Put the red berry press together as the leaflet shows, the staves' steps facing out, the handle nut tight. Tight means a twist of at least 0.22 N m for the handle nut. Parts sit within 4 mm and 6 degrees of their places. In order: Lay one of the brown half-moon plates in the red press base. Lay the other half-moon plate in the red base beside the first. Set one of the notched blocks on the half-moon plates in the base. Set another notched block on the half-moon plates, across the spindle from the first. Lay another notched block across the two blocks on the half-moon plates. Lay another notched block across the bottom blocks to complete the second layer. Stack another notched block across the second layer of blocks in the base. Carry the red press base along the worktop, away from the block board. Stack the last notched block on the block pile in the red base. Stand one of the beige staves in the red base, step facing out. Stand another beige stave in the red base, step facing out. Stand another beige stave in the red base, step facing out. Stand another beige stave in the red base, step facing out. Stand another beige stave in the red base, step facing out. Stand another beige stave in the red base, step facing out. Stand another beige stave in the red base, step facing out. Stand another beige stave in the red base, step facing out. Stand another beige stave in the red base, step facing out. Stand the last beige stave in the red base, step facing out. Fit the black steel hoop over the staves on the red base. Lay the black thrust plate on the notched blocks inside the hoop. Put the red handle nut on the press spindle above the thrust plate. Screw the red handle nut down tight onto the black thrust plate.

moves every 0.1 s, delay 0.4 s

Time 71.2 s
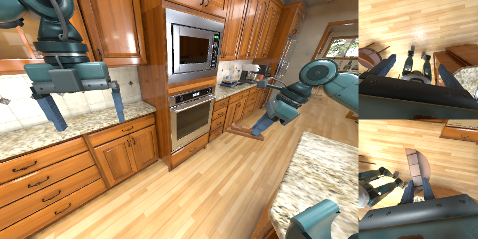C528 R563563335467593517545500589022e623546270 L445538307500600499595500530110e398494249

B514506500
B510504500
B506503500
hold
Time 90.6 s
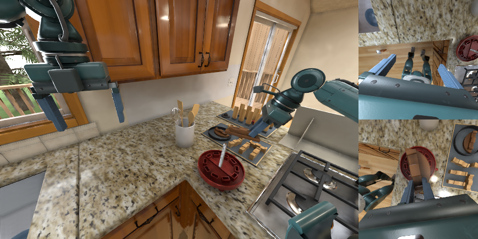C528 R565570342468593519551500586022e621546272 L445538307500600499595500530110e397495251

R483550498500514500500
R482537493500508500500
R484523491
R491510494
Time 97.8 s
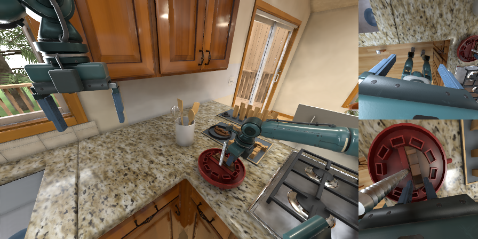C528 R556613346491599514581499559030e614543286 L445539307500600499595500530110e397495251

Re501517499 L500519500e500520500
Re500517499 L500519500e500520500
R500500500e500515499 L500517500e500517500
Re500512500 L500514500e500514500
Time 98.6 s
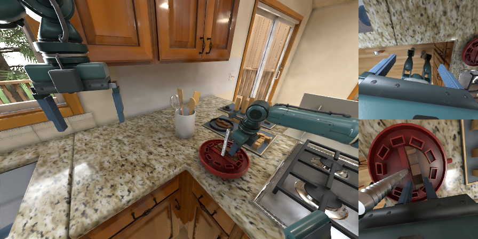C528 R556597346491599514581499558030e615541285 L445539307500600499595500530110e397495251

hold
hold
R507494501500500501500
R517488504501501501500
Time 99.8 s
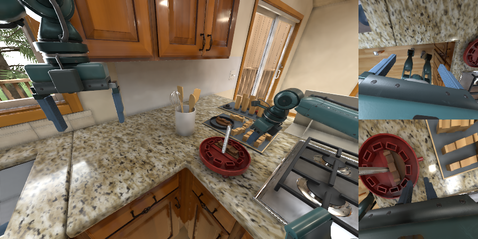C528 R578585351486596524586500550030e621545274 L445539307500600499595500530110e397495251

R557499514508508503500
R549502512506506502500
R535505508
R519507505
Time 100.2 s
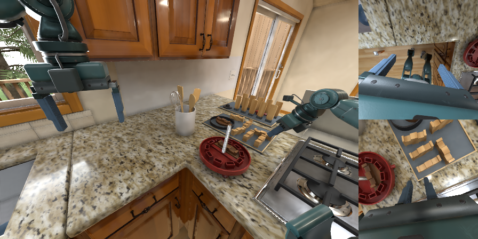C528 R605581357483589542593500537030e624552263 L445538307500600499595500530110e397495251

R508506503
hold
hold
hold
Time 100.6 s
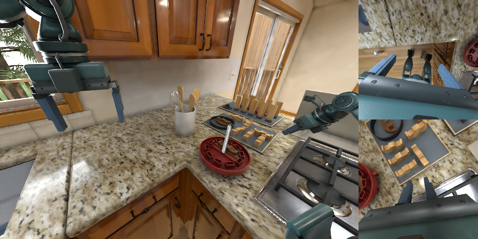C528 R623582361483586549595501531030e624553262 L445538307500600500595500530110e397495251

B501500504
B504500516
B509500534
B514500550
B518500561
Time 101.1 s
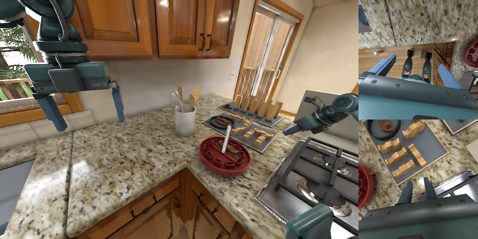C528 R624583362484586549595500531030e624552262 L445538307500600499595500530110e397495251

B520500566
B520501568
B518501563
B514501552
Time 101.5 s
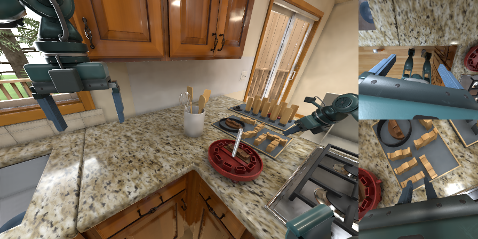C528 R624583362484586549595500531030e622552266 L445538307500600500595500530110e396495249

B510500538
R501500498501500500500 B506500521
hold
hold
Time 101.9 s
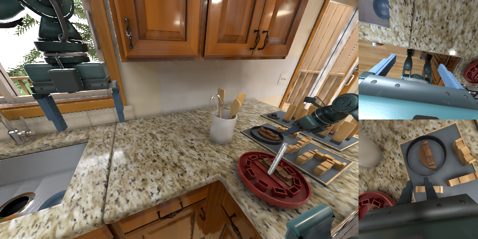C528 R624583362484586548595500531030e624552262 L445538307500600499595500530110e397495251

hold
hold
R500500501
hold
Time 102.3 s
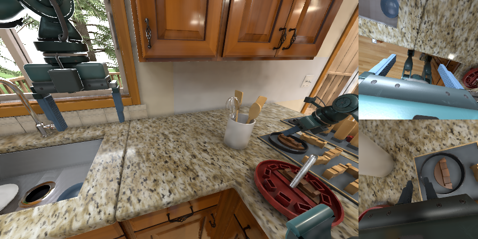C528 R624583362484586549595500531030e624553262 L445538307500600499595500530110e397495251

hold
hold
R504495501
R511492502500500500505
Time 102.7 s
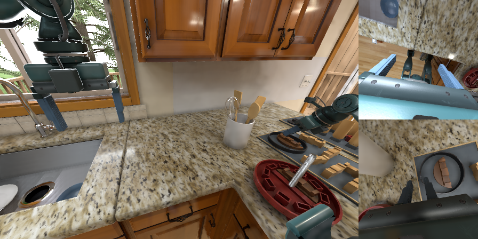C528 R624583362484586549595500531030e624553262 L445538307500600499595500530110e397495251

R523496505
R534505508500500500511
R541518510
R541526510
R532527508
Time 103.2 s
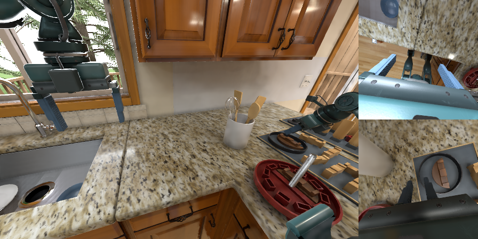C528 R627581363484586549595500531035e623551264 L445538307500600499595500530110e397495251

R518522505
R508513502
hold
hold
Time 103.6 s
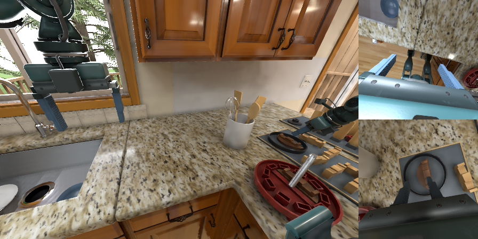C528 R643589366483586549595501532044e621547272 L445538307500600500595500530110e397495251

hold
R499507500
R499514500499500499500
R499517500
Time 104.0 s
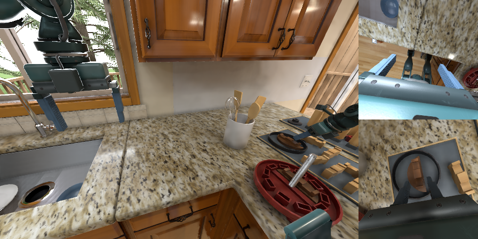C528 R647594367483586549595500532044e621546274 L445538307500600500595500530110e397495251

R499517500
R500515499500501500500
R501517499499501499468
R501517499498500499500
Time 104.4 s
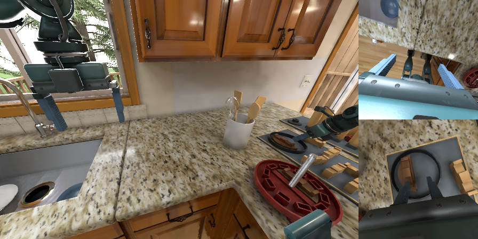C528 R646597367484586548595500532044e621547274 L445538307500600499595500530110e397495251

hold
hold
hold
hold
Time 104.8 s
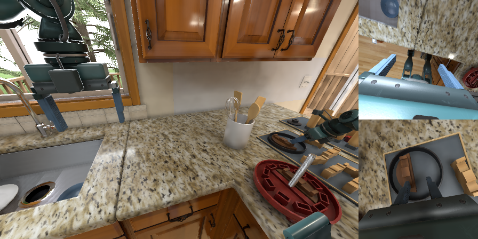C528 R646599368484585550595500531039e621547275 L445538307500600500595500530110e398495252

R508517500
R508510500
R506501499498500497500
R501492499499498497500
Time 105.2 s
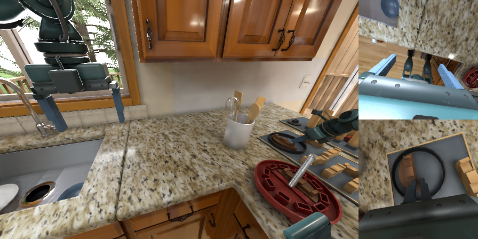C528 R645599368482585550595501532013e622547275 L445539307501600500595500530110e398495252

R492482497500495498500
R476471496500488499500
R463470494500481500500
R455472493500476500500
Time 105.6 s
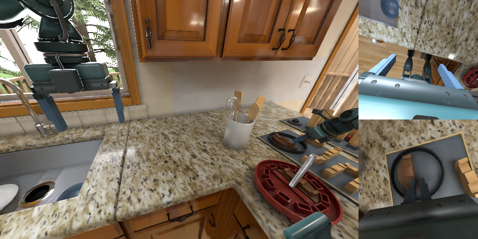C528 R646599367483586548595501532012e621547274 L445538307500600499595500530110e397495251

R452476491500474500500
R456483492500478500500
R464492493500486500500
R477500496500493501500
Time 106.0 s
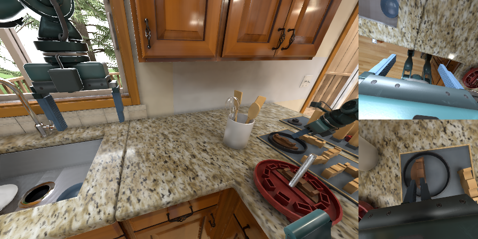C528 R636589366476586545588500547012e622547271 L445538307500600499595500530110e397495251

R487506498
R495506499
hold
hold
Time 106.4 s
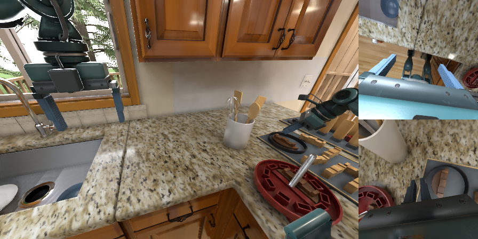C528 R617581362464586536570499572012e622547270 L445538307500600499595500530110e397495251

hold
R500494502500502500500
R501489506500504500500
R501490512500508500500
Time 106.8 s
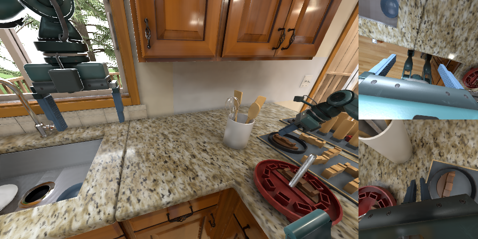C528 R615583362463586535569500572012e622548269 L445538307500600499595500530110e397495251

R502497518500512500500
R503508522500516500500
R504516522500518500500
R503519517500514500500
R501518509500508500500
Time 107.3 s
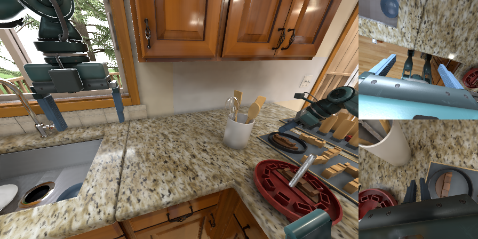C528 R616580365466586538575500566012e621546272 L445538307500600499595500530110e397495251

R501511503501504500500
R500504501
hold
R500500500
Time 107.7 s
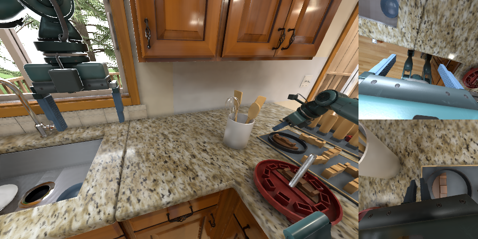C528 R617585373475586544587500550012e620546274 L445538307500600499595500530110e397495251

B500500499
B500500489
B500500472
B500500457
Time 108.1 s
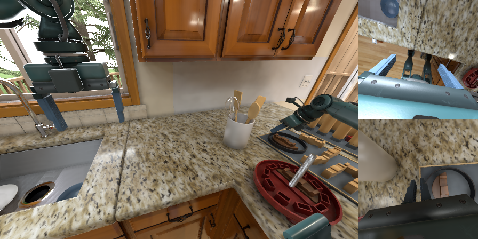C528 R617588374476586546588500547012e621546274 L445538307500600499595500530110e397495251

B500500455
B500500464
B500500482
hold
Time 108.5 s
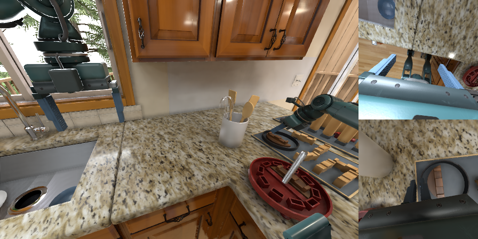C528 R617588374476586546588500547012e620546276 L445538307500600499595500530110e397495249

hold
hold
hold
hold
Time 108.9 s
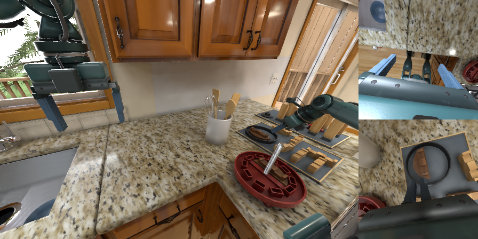C528 R617588374476586546588500547012e621546274 L445538307500600499595500530110e397495251

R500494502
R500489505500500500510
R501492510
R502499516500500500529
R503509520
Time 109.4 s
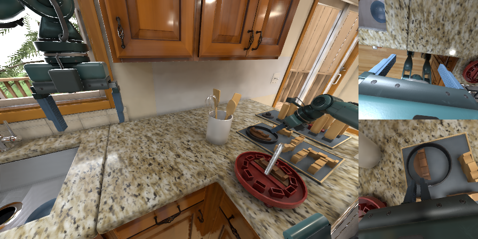C528 R617588374476586546588500547012e621546274 L445538307500600499595500530110e397495251

R503517521
R503520515
R502519508
R501511503500501500500
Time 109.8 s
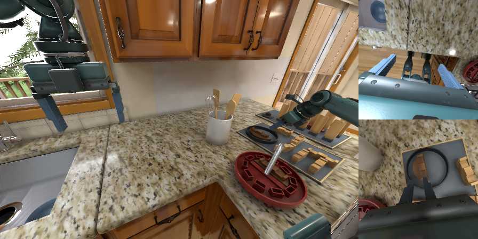C528 R617586378476586546588500547030e619544278 L445538307500600500595500530110e397495251

hold
hold
hold
R499506500500500499500
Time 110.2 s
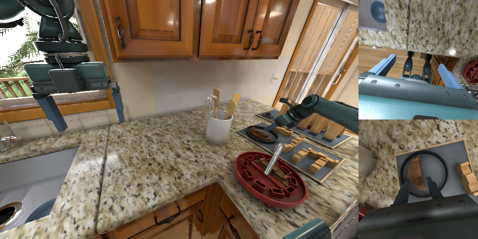C528 R618593384476586545588500547044e615544286 L445538307500600499595500530110e397495251

R498513500
R499518500499500499500
R499518500
R499515500
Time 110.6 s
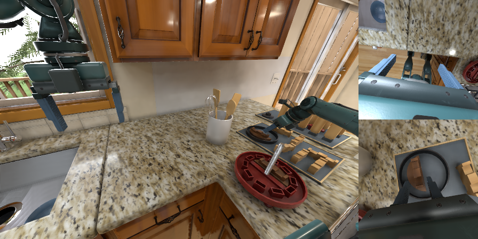C528 R618594384476586546589500546044e615544286 L445538307500600499595500530110e397495251

R500511500
R501507500
hold
R500500500
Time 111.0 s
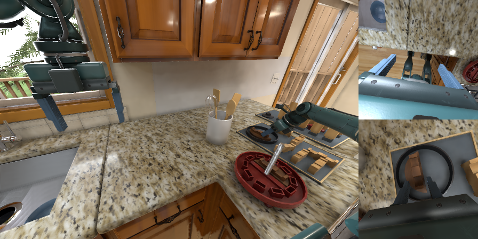C528 R618602384477586545589499546044e614545287 L445538307500600499595500530110e397495251

R500500500500500500467
hold
hold
hold
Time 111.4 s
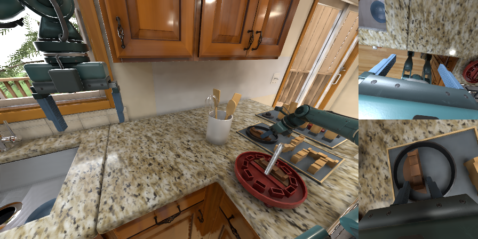C528 R618604384477586545588499547044e614546287 L445538307500600499595500530110e397495251

hold
hold
R500498500
R500489500
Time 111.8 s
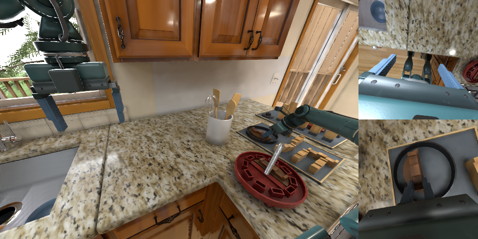C528 R618604384477586545589499547022e614546287 L445538307500600499595500530110e397495251

R498479500500499500500
R493468497500496500500
R485461494500492500500
R472461488500487500500
R461465484500483501500
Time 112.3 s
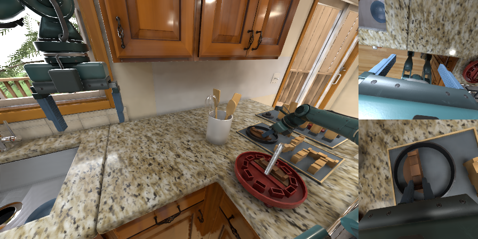C528 R618602384477586545588499547022e614545287 L445538307500600499595500530110e397495251

R458476483500484501500
R461488485500488501500
R472501489500493501500
R484508494
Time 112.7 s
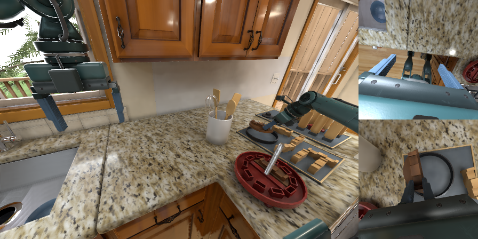C528 R611587382472587542583499556022e616543284 L445538307500600499595500530110e397495251

R493507498500499500500
R498503499
hold
hold
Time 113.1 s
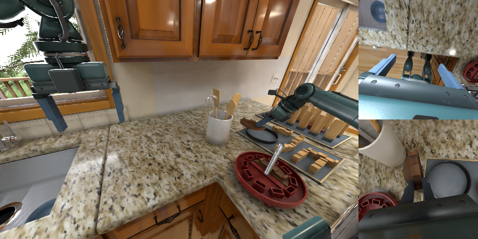C528 R596581376465586536572500570022e617543281 L445538307500600499595500530110e397495251

B500500499
B497501491
B491502476
R501500499500500501500 B484503459
B478504445
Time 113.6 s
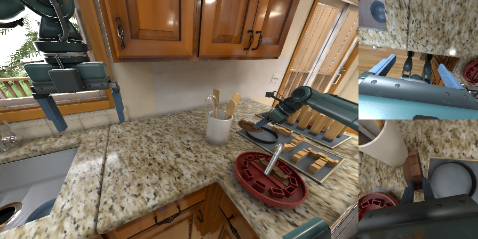C528 R594583375465586536571500570022e618544281 L445538307500600499595500530110e397495251

B475505436
B474505431
B475505433
B477505440
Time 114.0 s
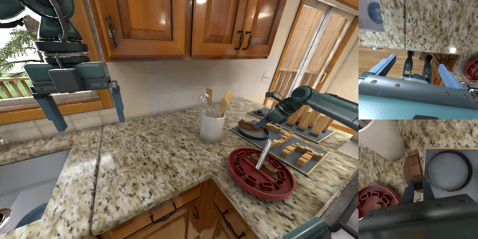C528 R594583375464586536571500570022e619544276 L445538307500600499595500530110e398495252

B480504449
R499499500 B486502464
B493501481
hold
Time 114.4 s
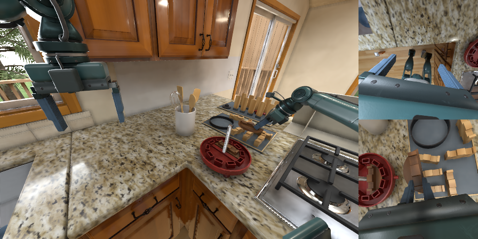C528 R594583375464586536571500570022e619544277 L445538307500600499595500530110e398495252

hold
hold
hold
R500499499
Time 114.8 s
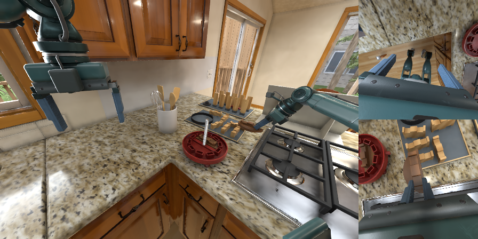C528 R594583375464586536571500570022e617544281 L445538307500600500595500530110e397495251

R494496493
R488492486
R477492473
R467493463
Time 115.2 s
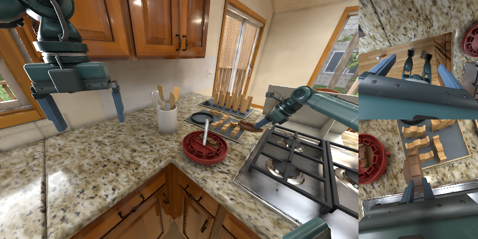C528 R594583375464586536571500570022e617544281 L445538307500600499595500530110e397495251

R459497456
R455499454
R452502454
R451503457
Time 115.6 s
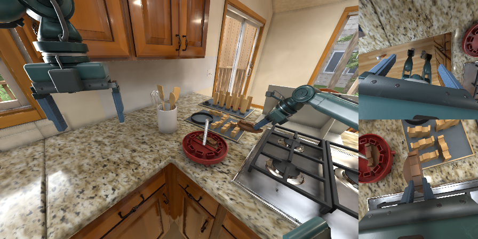C528 R589581369464586536571500570022e620545276 L445538307500600499595500530110e397495251

R449505459
R447506464499499500500
R447508472
R447509481
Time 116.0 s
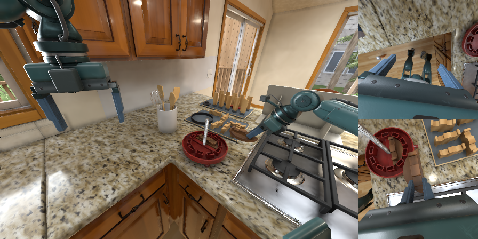C528 R571580351465586537571499570022e623548265 L445538307500600499595500530110e397495251

R454509494
R461509508
R469510524e481491540 Le500500500
R476510534
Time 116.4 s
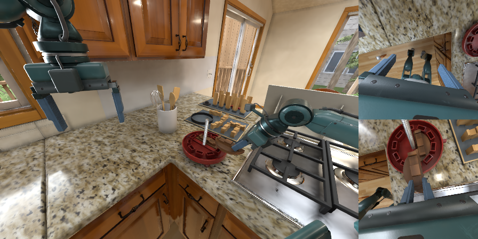C528 R548582336465586536571499570022e623547266 L445538307500600499595500530110e397495251

R485506535
R492504528
R498501516
R500500506
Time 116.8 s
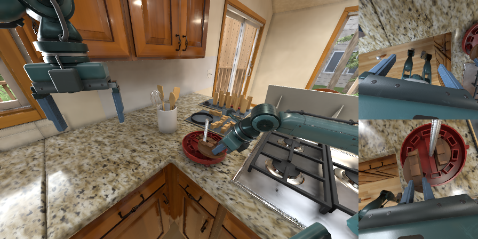C528 R530587340464586535571500571022e615543286 L445538307500600499595500530110e397495251

hold
hold
R502503504500501500500
R504506507501501500500
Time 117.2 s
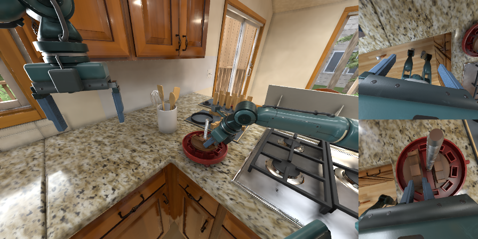C528 R526589350464586535571501571022e611542291 L445538307500600499595500530110e397495251

R503509505
R501510501
R500510500
R500510499
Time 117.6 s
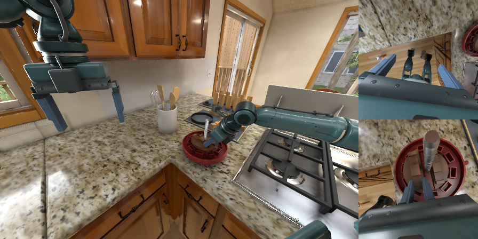C528 R527590351464586536571500570022e611542291 L445538307500600499595500530110e397495251

R500510500
R500509500
hold
R500502500
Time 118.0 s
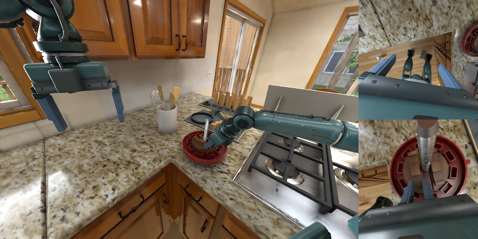C528 R527594352464586537571500570022e611543291 L445538307500600499595500530110e397495251

R500500500
hold
R500500500500500500510
R500500500500500500508
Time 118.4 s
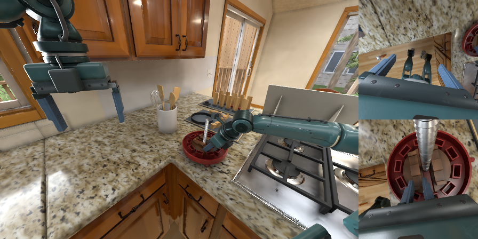C528 R527597352464586537571500570022e611544291 L445538307500600499595500530110e397495251

hold
hold
R500498500
R500491500
R501483500
